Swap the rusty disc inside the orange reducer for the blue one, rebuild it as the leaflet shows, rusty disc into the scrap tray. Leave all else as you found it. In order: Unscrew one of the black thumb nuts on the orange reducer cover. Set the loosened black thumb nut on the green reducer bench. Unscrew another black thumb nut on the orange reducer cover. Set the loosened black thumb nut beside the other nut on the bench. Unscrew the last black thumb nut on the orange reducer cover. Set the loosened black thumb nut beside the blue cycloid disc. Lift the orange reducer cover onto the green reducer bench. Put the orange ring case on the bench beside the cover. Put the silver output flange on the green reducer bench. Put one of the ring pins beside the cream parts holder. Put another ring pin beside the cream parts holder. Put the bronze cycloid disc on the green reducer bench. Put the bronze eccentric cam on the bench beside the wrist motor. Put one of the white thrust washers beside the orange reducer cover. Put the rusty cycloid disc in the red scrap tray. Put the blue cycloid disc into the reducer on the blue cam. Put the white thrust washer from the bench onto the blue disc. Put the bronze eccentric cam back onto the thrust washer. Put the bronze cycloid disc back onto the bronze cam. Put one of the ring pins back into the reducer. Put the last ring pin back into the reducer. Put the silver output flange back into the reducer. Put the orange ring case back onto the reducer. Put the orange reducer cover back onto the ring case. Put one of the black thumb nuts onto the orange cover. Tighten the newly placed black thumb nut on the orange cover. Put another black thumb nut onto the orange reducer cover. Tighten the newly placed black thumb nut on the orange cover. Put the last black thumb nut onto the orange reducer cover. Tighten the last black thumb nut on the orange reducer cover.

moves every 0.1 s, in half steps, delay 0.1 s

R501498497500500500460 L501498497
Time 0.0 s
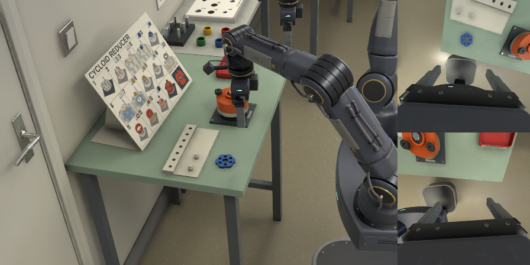C537 R549744683500600500515500599110e620676651 L506748593500600500515500599110e551683529

R497500493500504500460 L506498487500498500500
R487506483500510500460 L511500468500496500500
R476512471500518500500 L521500441500494500500
R465516458500526500460 L530498416500492500500
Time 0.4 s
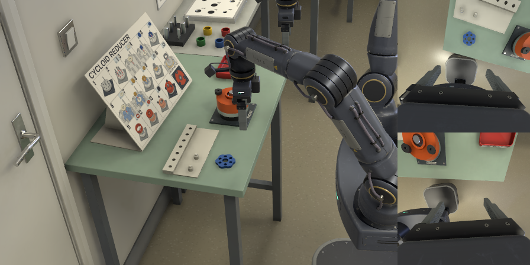C537 R545746679500600500525500597074e618676652 L509748584500600500512500599110e555681524

R458518450500532500460 L536498403500490500500
R454520447501536502463 L537498399500488500500
R454522447501536502500 L536498397500488500500
R454522447500534500500 L536498397500488500500
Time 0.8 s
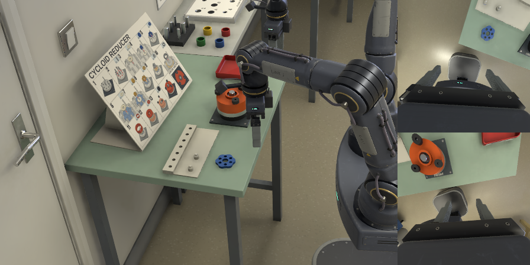C537 R536750669500600500546500589044e612677654 L515748565499600500504500600110e569677509

R454522447500534500500 L536498397499488498500
R455522449500536500500 L535500399499488498500
R455522449501536502500 L537498400500490500500
R455520449501534502500 L535498401500490500500
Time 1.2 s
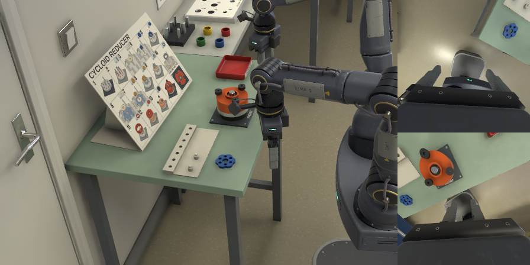C537 R525755657500600501569499572033e602678657 L524748541500600501495499600110e586676498

R458520452498532501500 L535498399499488498500
R458520456498530501500 L537500399497488499500
R468514465501524502500 L537500400498488501500
R480508475501518502500 L537498399498488501500
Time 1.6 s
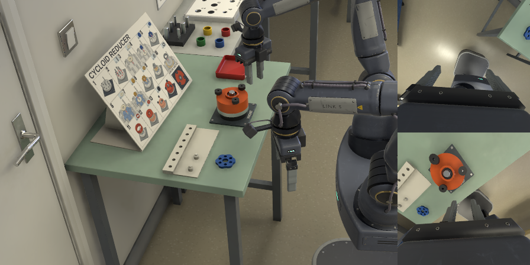C537 R517759649501600500582499558033e592679657 L530748522500600501487499599110e603678494

R491504486 L537498399500490500500
L535498401499490498500
R502498499500500500500 L535498401497488499500
R502498499 L535498399498488501500
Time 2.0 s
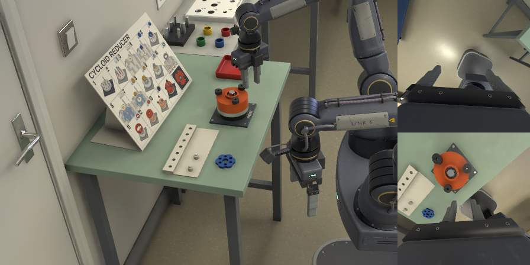C537 R516760647500600500584500554033e590680656 L537748500500600501479499598110e615681494

L535500401498488501500
L535500401497488499500
L534498404499490498500
L531498411500490500500
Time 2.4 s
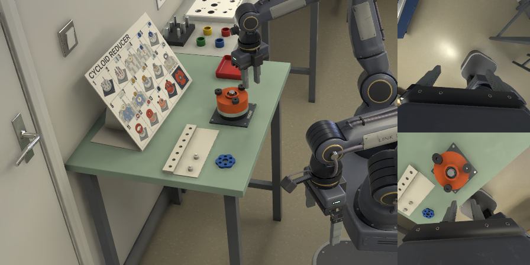C537 R516760647500600500584500554033e590680656 L545748479500600501471499596110e620681497

L526498428498492501500
L520498450498494501500
L509498473
hold
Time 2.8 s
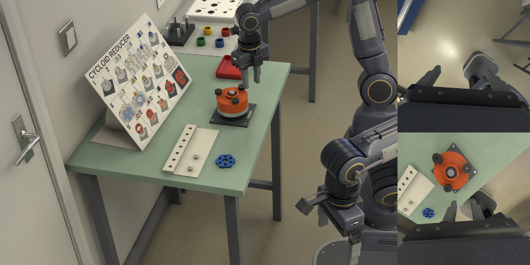C537 R516760647500600500584500554033e590680656 L549748467500600501466499594110e620681498

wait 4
R503498501 L503498501
hold
R503498501
hold
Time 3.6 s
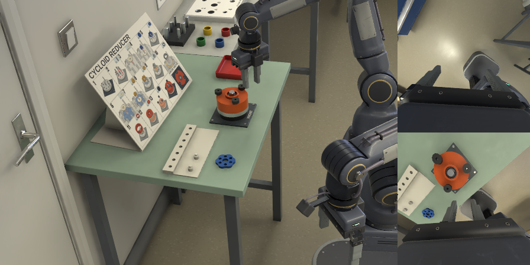C537 R516759647500600500584500554033e590680656 L549748467500600500466500594110e620681498

hold
B502500498
B510501487
B524501470
B536501456
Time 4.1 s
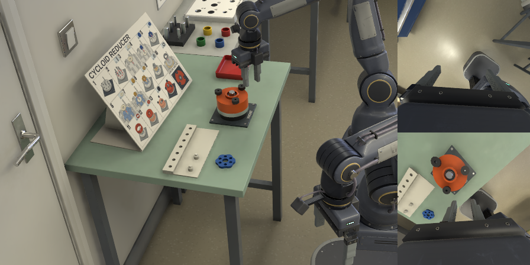C537 R515759652500600500586500551033e589680658 L540748470499600500471499596110e612681498

B540501452
B535502458
B521501474
hold
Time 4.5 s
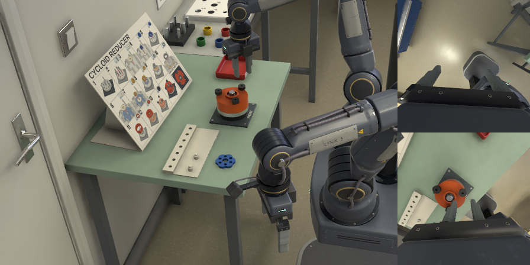C537 R509760665501600500591499540033e585680662 L513748482501600500482500598110e590681501

hold
hold
hold
hold
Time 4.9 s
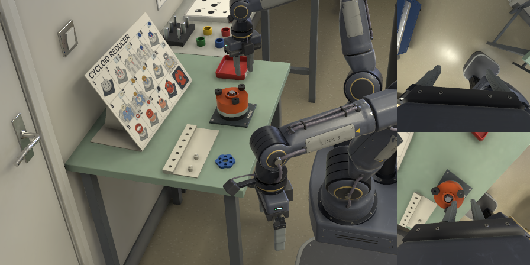C537 R511759665500600500592500540033e586680662 L514748482500600500482500598110e590681501

hold
hold
R496512500
R489526500
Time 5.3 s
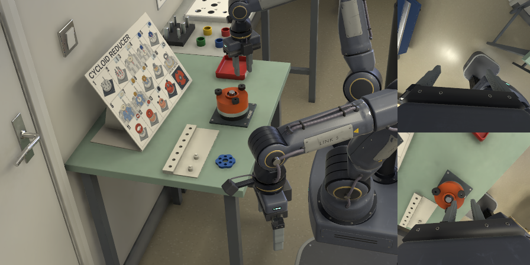C537 R509761665500600500592500540033e585680662 L514748482500600500482500598110e590681501

R492534501
R498534501
R502534499500498500500
R502532499
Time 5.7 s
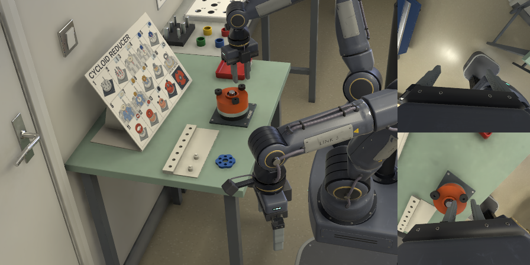C537 R509769665500600500591499541033e581681663 L514748482500600500482500598110e590681501

R501528502
R503524501
R502514499
hold
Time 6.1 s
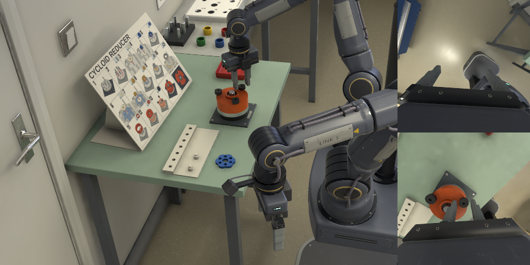C537 R509773665500600500591499541033e579682664 L514748482500600500482500598110e590681501

hold
R503498501499500503479
hold
R502498499500500500500
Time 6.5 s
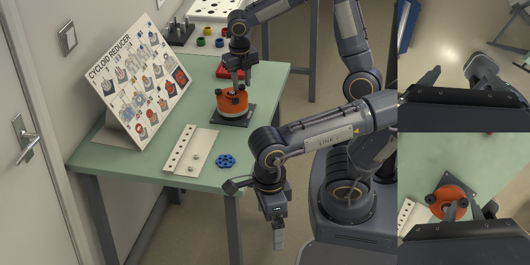C537 R509773665499600500591501541033e580682664 L514748482500600500482500598110e590681501

hold
hold
hold
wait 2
R502498499500458500500
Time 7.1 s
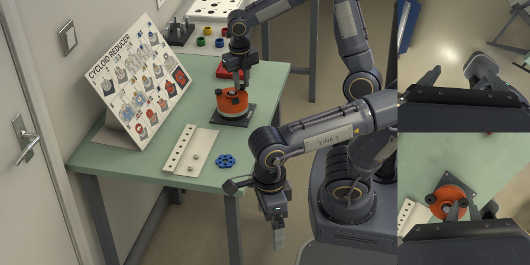C537 R509773665500600500591500541023e580682664 L514748482500600500482500598110e590681501

R502498499500416500500
R500498500500400500500
R500498500500398500500
R500498500500400500500
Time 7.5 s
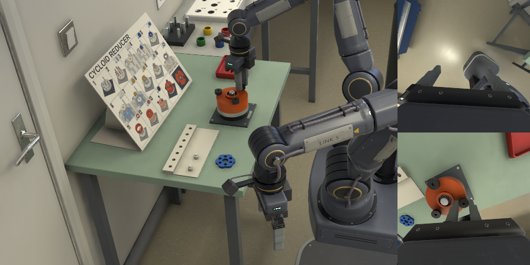C537 R509773665500600500545500589023e580683666 L514748482500600500482500598110e590681501

R500498500500400500500
R500498500500398500500
R499498498500396500500
R499498498501396502500
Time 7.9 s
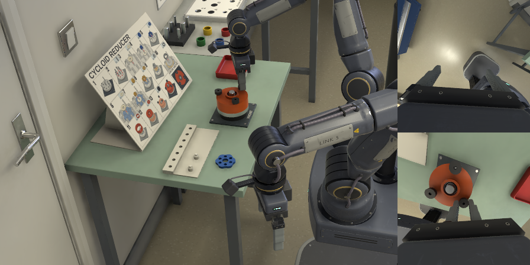C537 R509773665500600500472500596023e580684669 L514748482500600500482500598110e590681501

R499498498501396502500
R501498497500400500500e503510518
R501498497500398500500
R501498497500400500500
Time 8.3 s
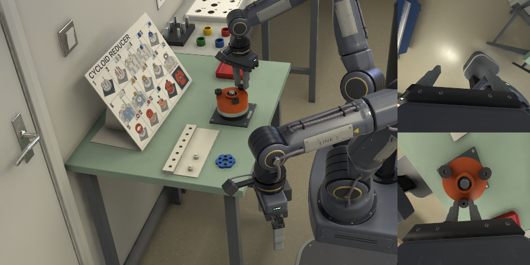C537 R509773666500600500409500541023e581686672 L514748482500600500482500598110e590681501

R500498496500400500500
R500498496498398501500
R502498495498400501500
R503498497498396501500
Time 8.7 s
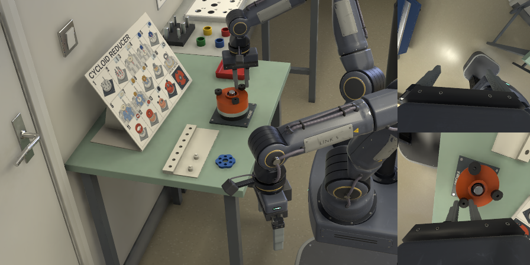C537 R508773666500600500406500467023e581687675 L514748482500600500482500598110e590681501

R503498497500398500500
R503498497500400500500
R503498497498406501500
R503498497498440501500
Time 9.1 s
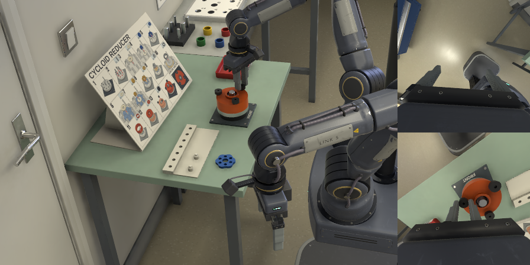C537 R508773666500600500449500414023e582689678 L514748482500600500482500598110e590681501

hold
R503498497500496500500
Re500504506
hold
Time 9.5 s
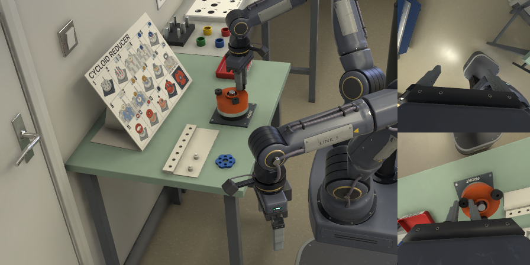C537 R508773665500600501453500412023e582690679 L514748482500600500482500598110e590681501

hold
R503498497497502499510
R503498497497502499508
hold
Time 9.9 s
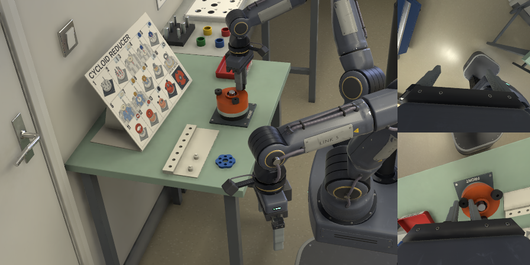C537 R508773665500600500453500412023e582690679 L514748482500600500482500598110e590681501

hold
hold
hold
R503498501500508500500
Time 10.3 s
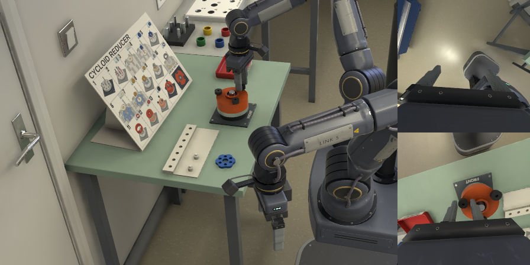C537 R508773665500600500452500412031e582690679 L514748482500600500482500598110e590681501

R503498501500544500500
R502500499500584500500
R502500499500602500500
R502498499500606500500
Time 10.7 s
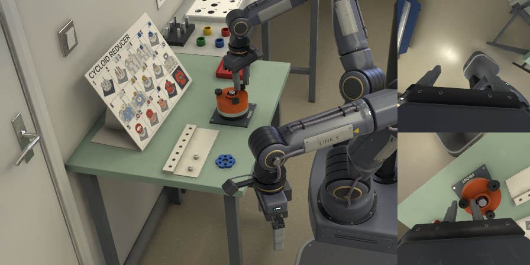C537 R508773665500600500410500456031e582688676 L514748482500600500482500598110e590681501

R502498499500606500500
R503498501500606500500
R503500501500608500500
R502500499500608500500
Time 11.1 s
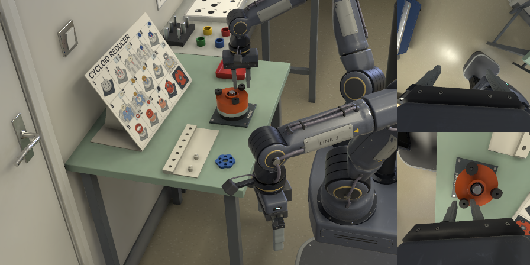C537 R509773665500600500403500524031e581686672 L514748482500600500482500598110e590681501

R502498499500604500500
R502498499500608500500
R502498499500604500500
R502500499500606500500
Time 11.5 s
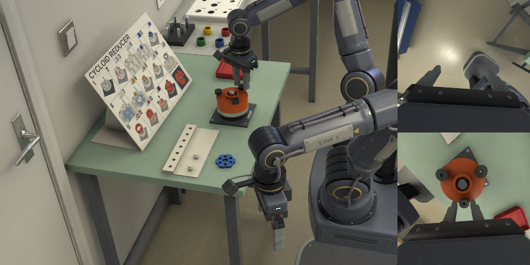C537 R509773665500600500449500586031e581684669 L514748482500600500482500598110e590681501

R501500502500606500500e498498494
R500498500500608500500
R502498499500606500500
R502498499500608500500
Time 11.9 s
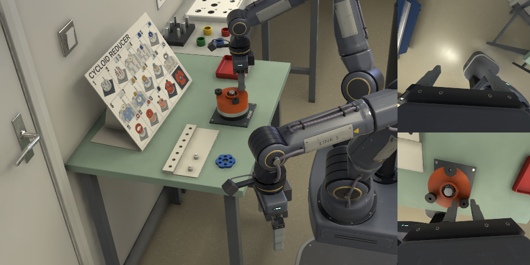C537 R508773665500600500526500597031e580683667 L514748482500600500482500598110e590681501

R503500501498606501500
R503500501498606501500
R502498499500604500500
R502498499500608500500
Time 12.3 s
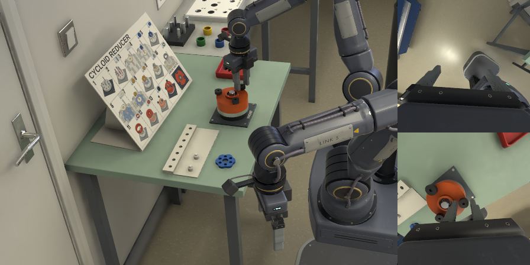C537 R509773665500600500586500551031e580682664 L514748482500600500482500598110e590681501

R500498500500608500500
R502500499500604500500
R502500499500606500500
R503498501500606500500
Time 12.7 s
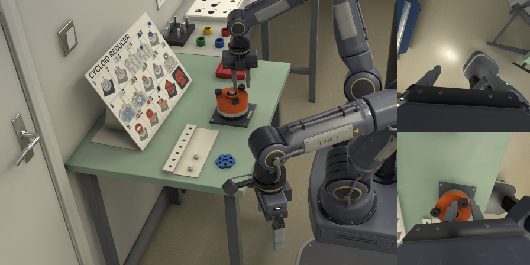C537 R509773665500600500593500464031e579681661 L514748482500600500482500598110e590681501

R501498502500606500500
R502498499500608500500
R502500499500608500500
R502500499500598500500e500498494
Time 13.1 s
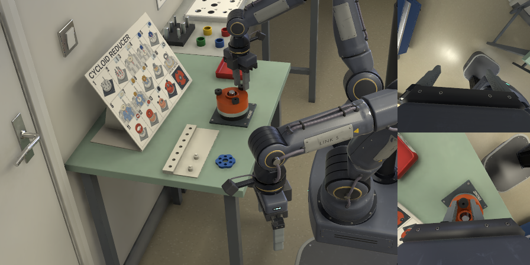C537 R509773665500600500540500408031e578680658 L514748482500600500482500598110e590681501

R503498501501562502500
R503498501
R502498499500504500500
R500500500500500500481
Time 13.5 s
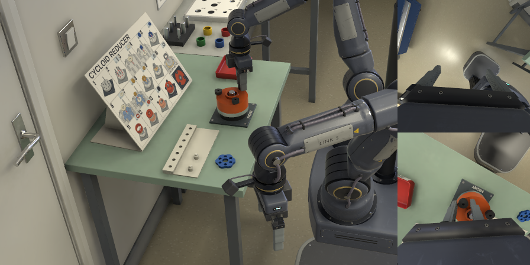C537 R509773665500600500522500402031e579679658 L514748482500600500482500598110e590681501

hold
hold
hold
hold
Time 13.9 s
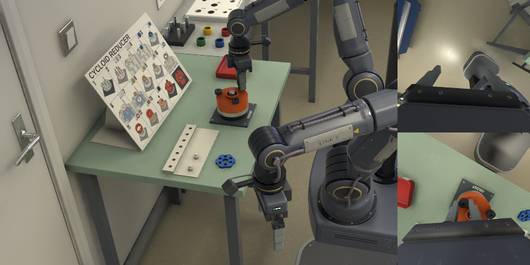C537 R508773665499600500522500402023e578679658 L514748482500600500482500598110e590681501

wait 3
R504498499500456500500
R504498499500412500500
R504498499500392500500
R504498499500392500500
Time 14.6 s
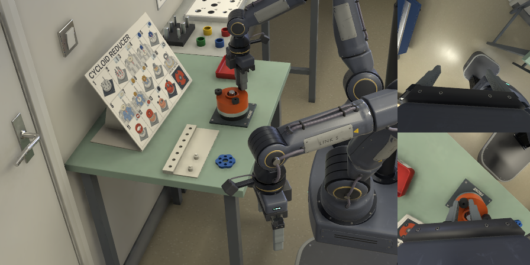C537 R508773665499600500567500426023e579680660 L514748482500600500482500598110e590681501

R504498499500394500500
R502498499500390500500
R502498499500390500500
R502498499500392500500
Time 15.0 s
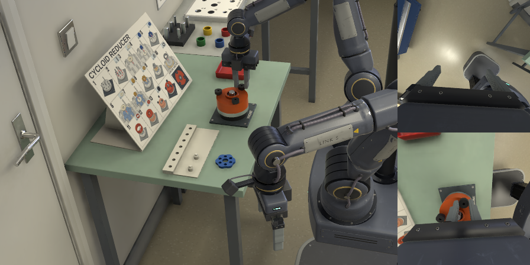C537 R508773665500600500599500486023e579681662 L514748482500600500482500598110e590681501

R502498499500394500500
R502498499500394500500
R502498499500394500500
R502498499500396500500e503508518
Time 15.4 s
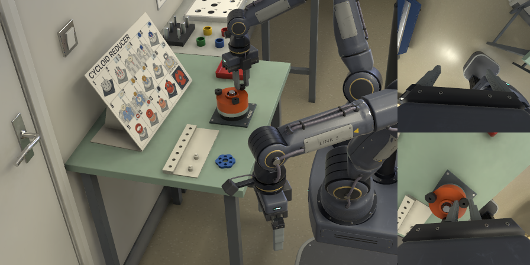C537 R509773665500600500572500569023e580682665 L514748482500600500482500598110e590681501

R502498499500394500500
R502498499501396502500
R502498499501394502500
R502498499500394500500
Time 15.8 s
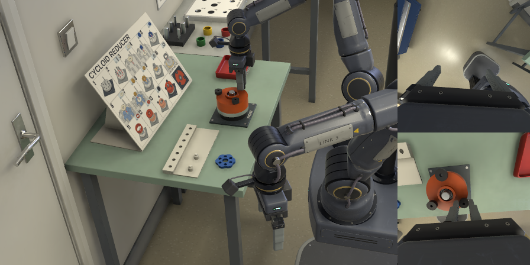C537 R509773665500600500512500599023e581683668 L514748482500600500482500598110e590681501

R502498499500392500500
R501498497500392500500
R501498497500394500500
R501498497500392500500
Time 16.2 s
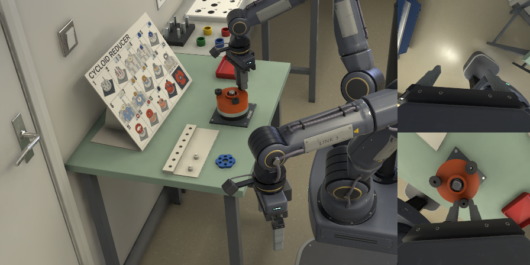C537 R509773665500600500430500571023e581685670 L514748482500600500482500598110e590681501

R501498497500394500500
R501498497500396500500
R501498497500394500500e503510520
R501498497498394501500
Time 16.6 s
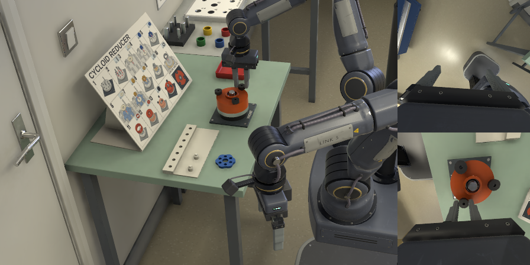C537 R508773665500600500401500510023e581687674 L514748482500600500482500598110e590681501

R501498497498394501500
R503498497500394500500
R503498497500394500500
R503498497498402501500
